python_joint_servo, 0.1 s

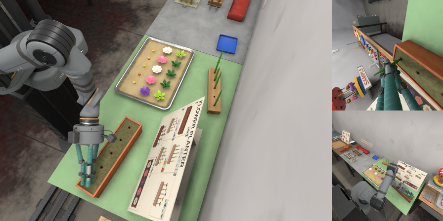R joints 83 -97 54 129 102 -71 83, 435 -331 118, 30 -82 -49, -61 23 -75, 13. Torso joints 779. Base. Camera 715 -353 871, -15 45 -88, 93 37 3
arm.servo_j([1.454, -1.697, 0.937, 2.250, 1.784, -1.246, 1.448])
arm.gripper.move(0.013)
torso.move(0.779)
base.move(0.000, 0.000, 0.000)

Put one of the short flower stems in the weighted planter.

arm.servo_j([1.456, -1.697, 0.965, 2.237, 1.771, -1.244, 1.465])
arm.gripper.move(0.009)
